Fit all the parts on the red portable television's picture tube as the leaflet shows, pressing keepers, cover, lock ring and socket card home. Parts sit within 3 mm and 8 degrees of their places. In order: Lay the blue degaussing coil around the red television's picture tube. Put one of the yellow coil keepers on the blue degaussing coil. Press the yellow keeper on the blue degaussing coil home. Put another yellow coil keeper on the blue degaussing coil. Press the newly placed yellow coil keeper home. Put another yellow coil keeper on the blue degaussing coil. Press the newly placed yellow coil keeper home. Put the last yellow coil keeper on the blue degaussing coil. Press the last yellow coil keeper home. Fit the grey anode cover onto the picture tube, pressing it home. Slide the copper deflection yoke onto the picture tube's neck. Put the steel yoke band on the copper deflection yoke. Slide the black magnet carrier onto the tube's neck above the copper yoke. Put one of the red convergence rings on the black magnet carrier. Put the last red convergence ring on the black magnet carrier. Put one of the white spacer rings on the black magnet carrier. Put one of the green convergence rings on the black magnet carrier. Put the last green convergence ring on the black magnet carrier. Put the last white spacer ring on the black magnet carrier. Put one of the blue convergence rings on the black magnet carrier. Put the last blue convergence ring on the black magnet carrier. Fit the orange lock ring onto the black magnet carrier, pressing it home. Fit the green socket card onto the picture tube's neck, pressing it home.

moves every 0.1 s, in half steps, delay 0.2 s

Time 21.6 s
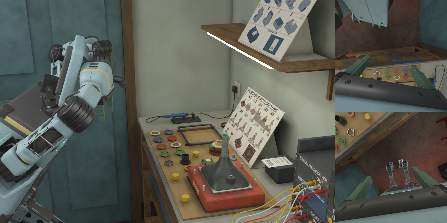C519 R435644646499600500486500401110e422614575 L422645725499600500514500599110e363608771

hold
R500496500 L500496500e509504508
R498488500e511506504 L498488500e522508522
R498476500e519506509 L498476500e532504528
R500466502e514494511 L500466500e530494526
R500456502e508484512 L500456500e527484519
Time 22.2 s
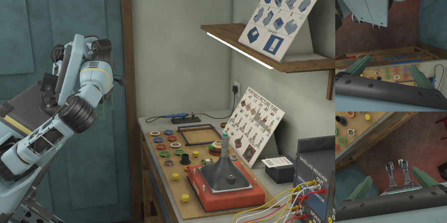C519 R434641646499600500486500401110e424615576 L421642725499600501514500599110e367609775

R498450500500500498500e506478513 L498450500500500500500e520476512
R500454498e503476509 L500456500e513472508
R500460500e503474509 L500462500e509472508
R500462502e501472506 L500462500e507470505
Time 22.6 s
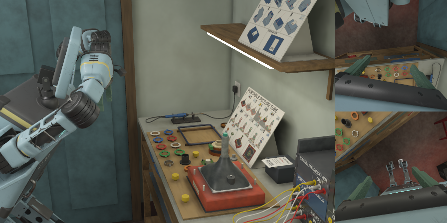C519 R434631646500600500486500401110e425612578 L421632726500600500514500599110e371606777

R500462500e497468504 L500462500500500498500e505468505
R500462500e496464501 L500462500e505466505
R500460500e494458501 L498458500e506464503
R500458500e491458503 L500458500e504462503
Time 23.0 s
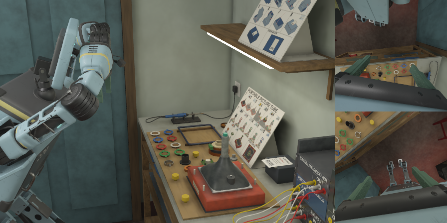C519 R434623646500600500486500401110e425605580 L421624726501600501514499599110e373599778

R500458500e491458503 L500458500e502462500
R498460500e494460501 L500462500e502464502
R498458500e494460501 L500460500e502462502
R500460500e492460501 L500460500e502460502
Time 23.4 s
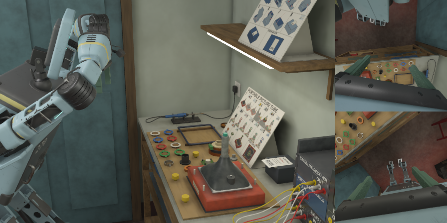C519 R434612647500600500486500401110e423594580 L421614726501600501514499599110e374588779

R500462500e492460501 L500460500e500460502
R500462500e491460503 L500462500e500460502
R502462500e491460503 L500462500e500458502
R502466500e492462501 L500464500e499458504
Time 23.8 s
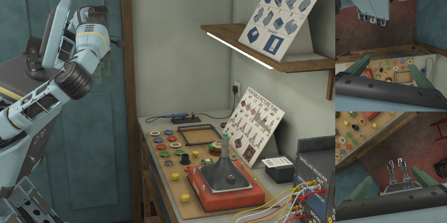C519 R434604647500600500486500401110e421587580 L421606726501600501514499599110e374582779

R502476500e492466497 L502474498e499460504
R504488499e496482497 L504488499500500502500e504474503
R504500499500500502500e500498500 L504500501e508494501
hold
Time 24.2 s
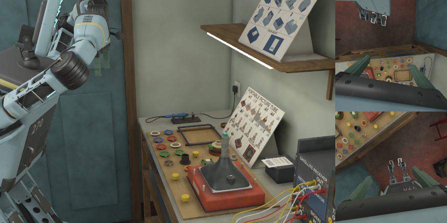C519 R434598647500600500486500401110e419579580 L421599725500600501514499599110e374572780

hold
hold
hold
B501500499
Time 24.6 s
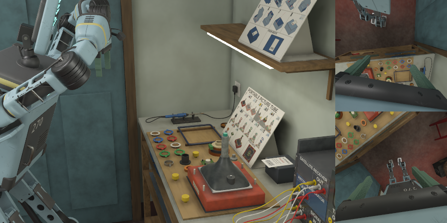C519 R435598647499600500486500401110e419579580 L422599726499600500514500599110e375572780

B508501497
B519502492
L506500499 B531502487
B542503483
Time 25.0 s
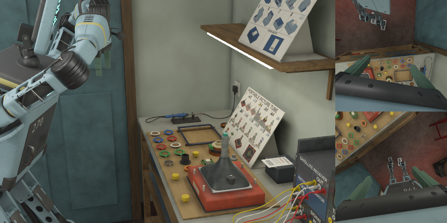C519 R436598646500600500486500401110e420579580 L423599725500600500515500599110e376572780

B551504479
B557504476
B561504474
R502500498 B563504473
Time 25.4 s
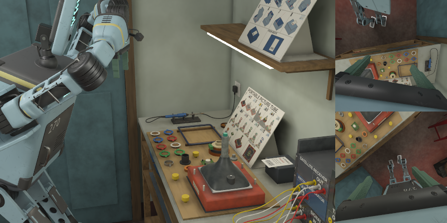C519 R456598639500600500480500402110e434579575 L448599719500600500520500598110e400572777

B563504473
B561504474
B556503476
B549503480
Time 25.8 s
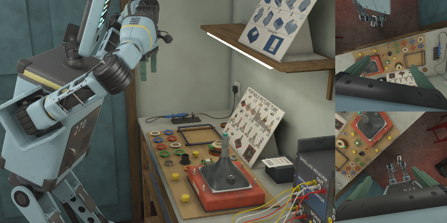C519 R482598627499600500472500404110e455579565 L481599708500600501528500596110e438572769

B540503483
B530502487
B519502492
hold
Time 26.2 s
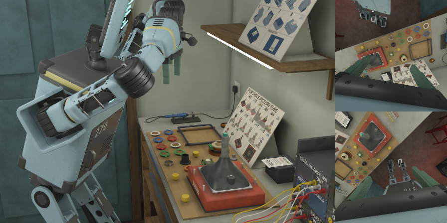C519 R502599617499600500466500406110e471579557 L505599697499600501534500594110e467572761

hold
hold
hold
hold
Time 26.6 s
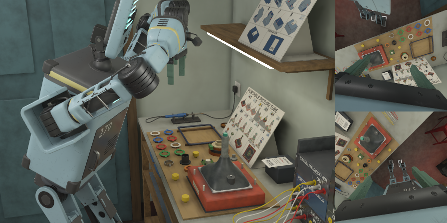C519 R504598616499600500466500406110e475579555 L508599696500600501535500594110e474572759

hold
hold
hold
E501502
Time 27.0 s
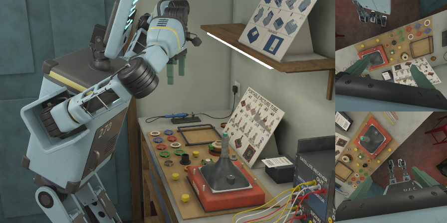C519 R504598616499600500466500406110e475579555 L508599696500600501535500594110e474572759

E512518
E528544
E544568
E548575
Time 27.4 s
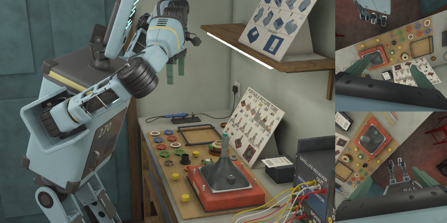C519 R504598616499600500466500406110e475579555 L508599696500600501535500594110e474572759

E538559
hold
hold
hold
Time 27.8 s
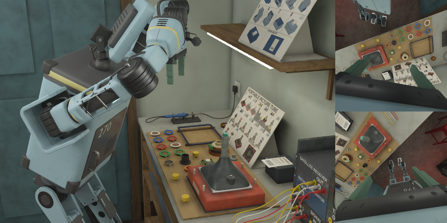C519 R504598616499600500466500406110e475579555 L508599696500600501535500594110e474572759

hold
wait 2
R500500498 L502500502
R497500485e489492484 L505500515
R494500468e478484467 L508502530500496500500
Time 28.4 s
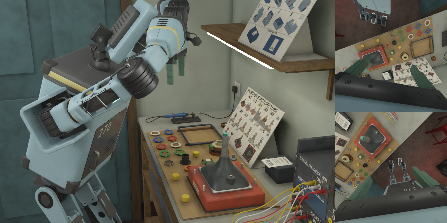C519 R504598616499600500466500406110e475579555 L508599696500600501535500594110e474572759

R492500458e471482458 L509510538500486500500e490524520
R491500451e468482455 L511518541500476500500e478518520
R492500448e466482455 L510524543500470500500e470514521
R492498448e464484456 L510528545502466500500e464510518
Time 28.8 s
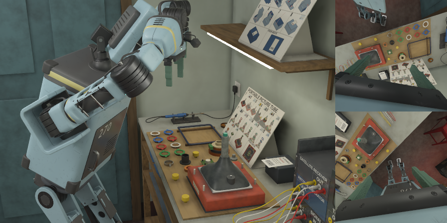C519 R502598607500600500466500406110e469575546 L510601704500600500525500597110e472577763

R491498449e463484460 L512530545502462498500e461504515
R491502449e462486462 L512532541500462498500e457500510
R492500448e460484464 L511534541500464500500e453490503
R492500448e462488466 L509536540500464500460e458496504
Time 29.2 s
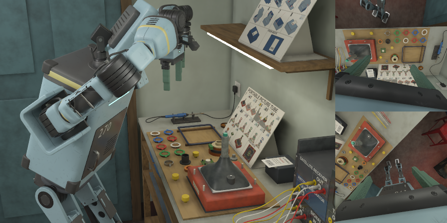C519 R501598597499600500466500406110e463573539 L512607713500600501501499600110e466578766

R491498449e468496467 L509534538502462498460e472508509
R491500449 L511538539502462500460e480514510
R492500448 L511540539500464500460e482514509
R492498448 L511538537500464498460e478510508
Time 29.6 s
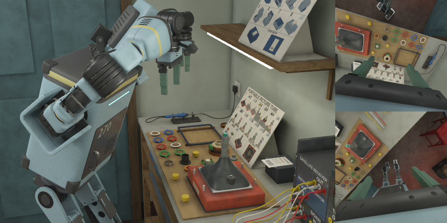C519 R498598586499600501466500406110e455570531 L514615721500600501473499596081e457578768

R491498449 L509538536500464498464
R491500449 L507538536500464500500
R492500448 L509540536502462500500
R491500449 L509540536502462500500
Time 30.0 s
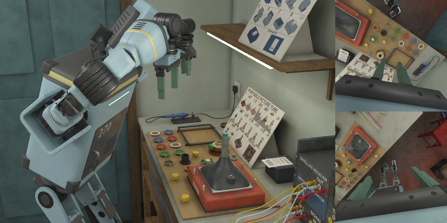C519 R497598575500600501466500406110e450573524 L517624730500600501447500585025e453581770

R492500456 L510540534500464500500
R494500466 L510540534500464498500
R497500483 L509540536500462500500
L507540536500462500500
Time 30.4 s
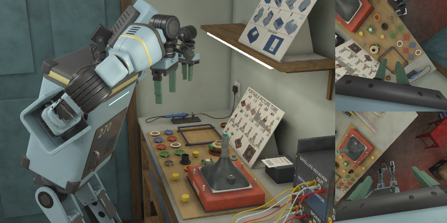C519 R495598564500600501466501406110e445577517 L519633738500600501425499566024e450581770

L508542534500464500500
R500500500 L510542534500464498500
L510542532500464498500
L508542534500462500500
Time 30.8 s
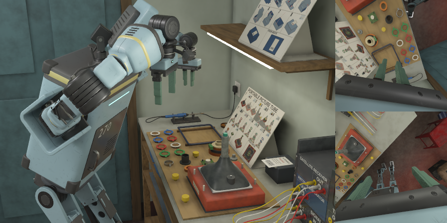C519 R495598563499600501466500406110e444577516 L521642746500600501409499542024e448581770

L508540534500462500500
L510540534502464500500
L510542534500464500500
L508542532500464498500
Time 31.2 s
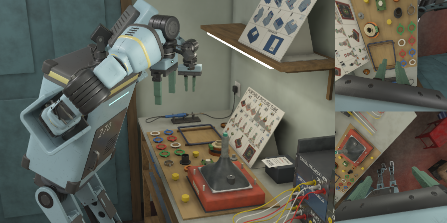C519 R494598563499600501466500406110e444577516 L523653754499600502401499511024e450581770

L508542532500464498500
L508542534500462500500
L510542534500462500500
L510540534500464500500
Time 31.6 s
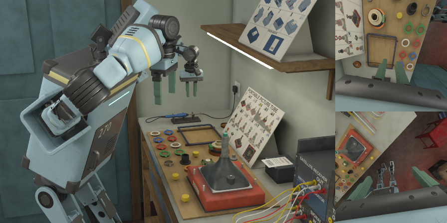C519 R494598563499600501466500406110e444577516 L524661761500600501401500486024e452582770

L508542534500464500500
L508542534500462500500
L508542534500462498500
L510540534500464498500
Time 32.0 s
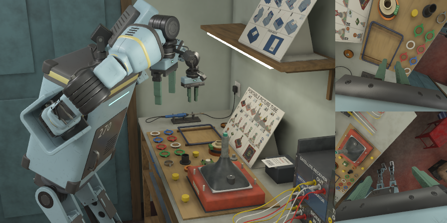C519 R495598563499600501466500406110e444577516 L526670768499600501409500459024e456584771

L509540536502464500500
L509542536502464500500
L509540536500462500500
L510538534500462500500
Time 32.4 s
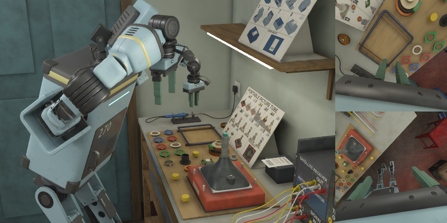C519 R494598563499600501466500406110e444577516 L528679776499600502424500435024e461588772

L509540536500464498500
L509540538500464498500
L509540538500462500500
L509538536500462500500
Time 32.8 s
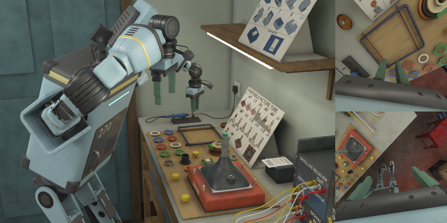C519 R494598563499600501466500406110e444577516 L530688784499600501446501416024e465593773

L511538539500464498500
L509534536502466498500
L504520521502478500500
L501506506
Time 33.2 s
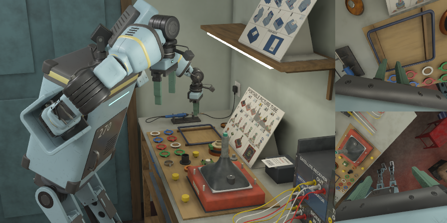C519 R495598563499600501466500406110e444577516 L533697794499600501475501403024e471601774

hold
hold
L504514519500486500500
L509530536500468500500
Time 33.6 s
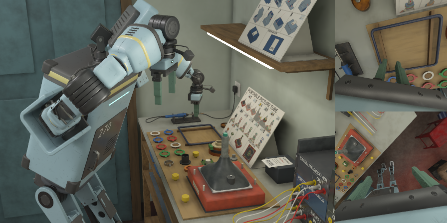C519 R494598563499600501466500406110e444577516 L533698794499600502478501402024e472602774

L512538543500462500500
L512534543500464498500
L511528541500466498500
L507524536500470500500
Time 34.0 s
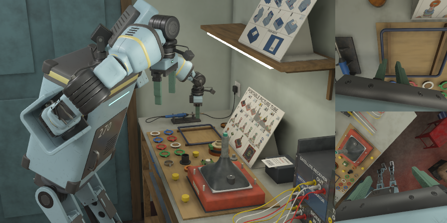C519 R495598563499600500466500406110e444577516 L535704802499600501501501400024e475608774

L507524530502480500500
L508522524502490500500
L506512513
hold
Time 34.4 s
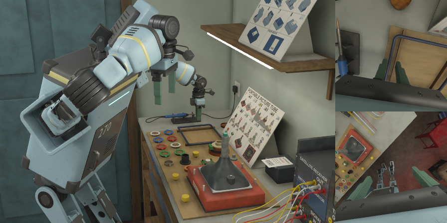C519 R494598563499600501466500406110e444577516 L536710809499600501519501402024e479617773

hold
hold
L498510500498500498500
L498520498
L499528496498498500500
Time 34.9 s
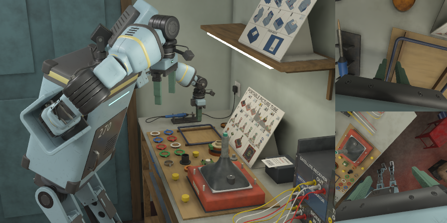C519 R494598563499600501466500406110e444577516 L537711810499600501520501402024e480620773

L501530496
L500528498
L498522500
hold
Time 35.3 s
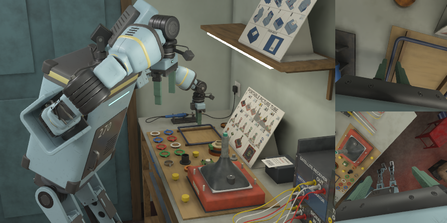C519 R495598563499600501466500406110e444577516 L537717809500600500521500402024e481623772

hold
L500500500
L500500500500500500476
hold
hold
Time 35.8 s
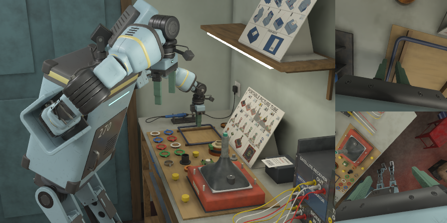C519 R494598563499600500466500406110e444577516 L536719809500600500521500402024e482625772

hold
hold
hold
L500484498
L501464494
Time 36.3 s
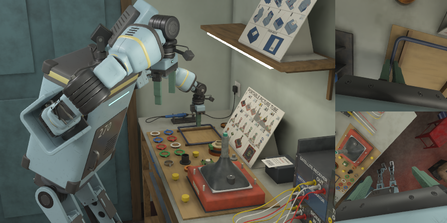C519 R495598563499600500466500406110e444577516 L537719809500600500521500402009e482625772

L503440484
L504424470
L505416452
L506420436e471438505
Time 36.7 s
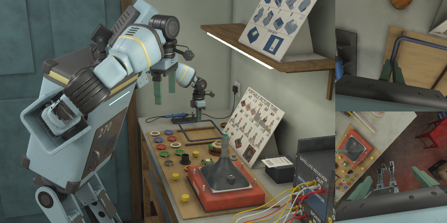C519 R495598563499600500466500406110e444577516 L537710807500600501521501402009e480619773

L508424426
L509430420
L508434416
L509436412
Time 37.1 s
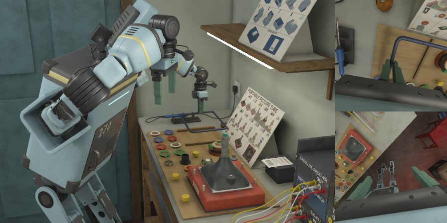C519 R494598563499600500466500406110e444577516 L538693793500600501521501402009e473604774

L511438412
L509440412
L509440410496500499500
L509442412
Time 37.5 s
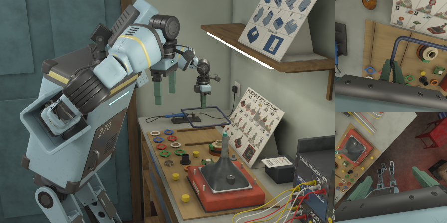C519 R494598563499600500466500406110e444577516 L541679774500600502521502402009e470595772

L509444412
L509446410
L509446408
L509448408
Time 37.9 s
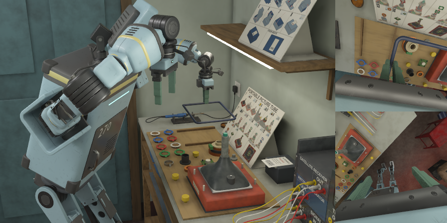C519 R494598563499600500466500406110e444577516 L543666754500600501521501402009e470590771

L509450408
L510452406
L510456404
L511460402
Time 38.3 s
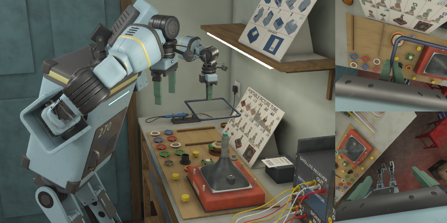C519 R494598563499600500466500406110e444577516 L545655734500600501521501402009e476590769

L511464400
L511470398496500501500
L512484396
L512498394
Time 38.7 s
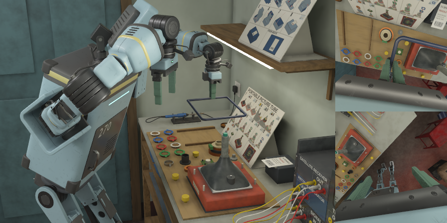C519 R495598563499600500466500406110e444577516 L547647712500600502521502402009e486583761

L511516398
L511532402
L508554414
L508572428e556524450
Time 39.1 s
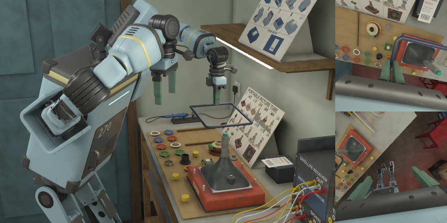C519 R495598563499600500466500406110e444577516 L549649690499600501521501402009e497572745

L507584444e559550469
L506592456e554554474
L506596469e549560477
L504600478e545564478
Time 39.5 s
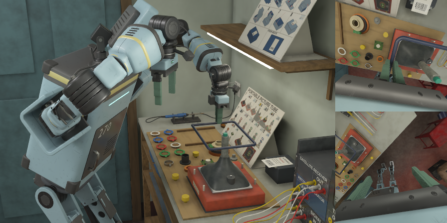C519 R495598563499600500466500406110e444577516 L550665675499600501521501402009e509576733

L503598484e538564485
L504590491e531562490
Re496494501 L501576496e522548490
L500554500e514530490
